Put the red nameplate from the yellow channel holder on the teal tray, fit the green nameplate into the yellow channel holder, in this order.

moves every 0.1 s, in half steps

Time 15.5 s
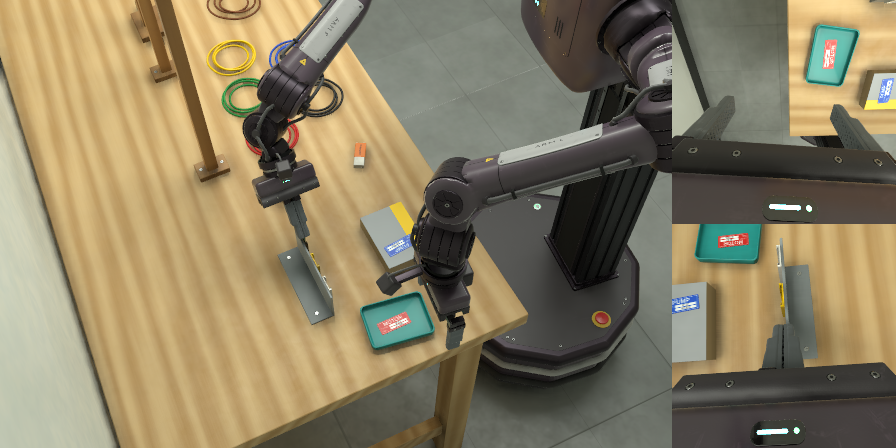C556 R471820460526579444409500459000e513736547 L529792404500600500470500595110e597688409

hold
hold
R504480505
R504460505
R504444505
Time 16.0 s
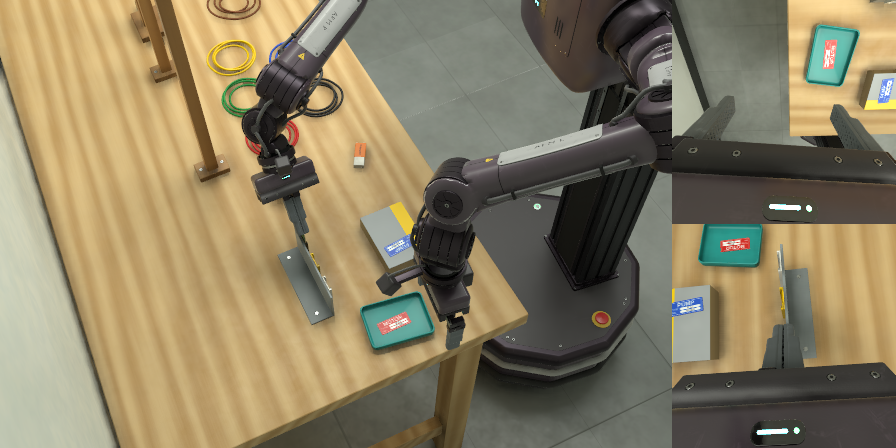C556 R471816460525579444409500459000e511734549 L528792404500600500470500595110e597688409

R505438502
R511444490
R519456474
R526476459
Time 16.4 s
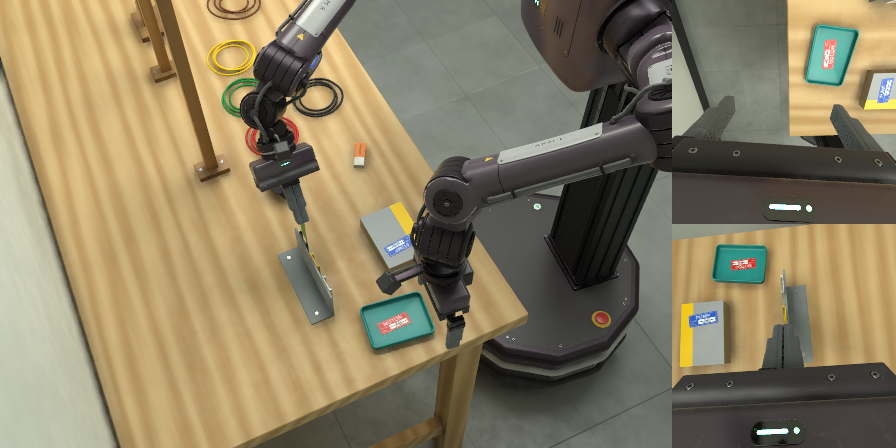C556 R472804457525579444409500459000e510727550 L528792404500600500470500595110e597688409

R528494452
R523510462
R515516478
R509510495
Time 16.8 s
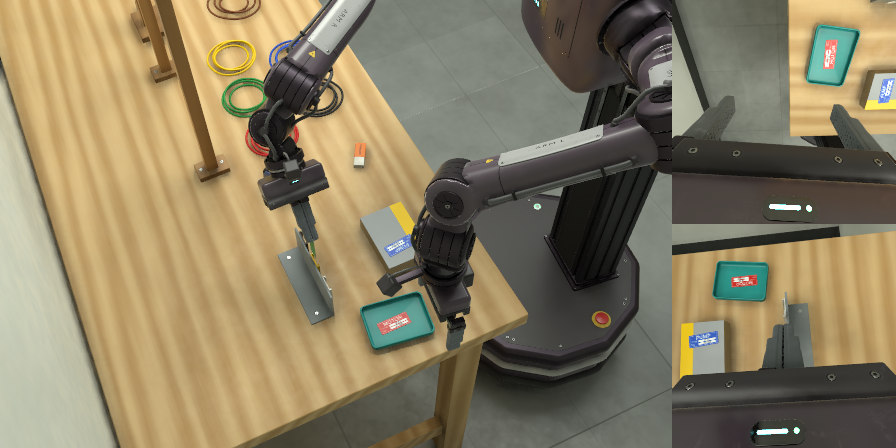C556 R476805448526579444409500459000e515729542 L529792403500600501469500595110e597688409

R505502502
hold
hold
R504506505
